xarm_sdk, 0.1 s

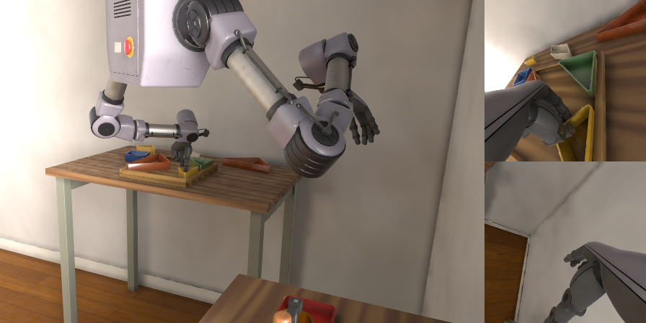R 391 -297 302, -4 -24 -97, 100 2 -5, 96, tips 15 -12 123, 26 105 124, 5 106 125, -16 106 122, -40 102 103. L 326 491 49, -2 -10 -99, -26 -96 10, 3, tips 15 -35 124, 21 -53 125, 5 -52 125, -12 -43 56, -28 -40 51. Base. Camera -429 -1041 489, 54 81 -23, 83 -55 5
right.set_servo_cartesian([391.2, -297.1, 301.9, -177.3, 13.6, 91.9])
right.set_gripper_position(850)
right.move_thumb(15.0, -12.1, 123.1)
right.move_index(25.9, 105.4, 124.4)
right.move_middle(5.0, 106.3, 125.3)
right.move_ring(-16.1, 106.2, 121.7)
right.move_little(-39.7, 102.0, 103.2)
left.set_servo_cartesian([326.2, 490.8, 49.2, 174.2, -0.1, -15.0])
left.set_gripper_position(26)
left.move_thumb(15.0, -34.6, 123.9)
left.move_index(20.9, -53.1, 125.3)
left.move_middle(5.0, -51.9, 124.7)
left.move_ring(-11.7, -42.6, 56.0)
left.move_little(-27.7, -40.1, 50.9)
base.move(0.0, 0.0, 0.0)

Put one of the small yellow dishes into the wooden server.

right.set_servo_cartesian([391.3, -297.0, 302.1, -177.3, 13.6, 91.9])
left.set_servo_cartesian([326.4, 491.1, 58.4, 174.2, -0.2, -15.0])
left.set_gripper_position(119)
left.move_thumb(15.0, -28.6, 123.9)
left.move_index(21.9, -62.7, 125.4)
left.move_middle(5.0, -60.0, 124.8)
left.move_ring(-11.7, -41.6, 58.4)
left.move_little(-27.6, -39.6, 52.9)
base.move(-0.1, 0.1, 0.0)
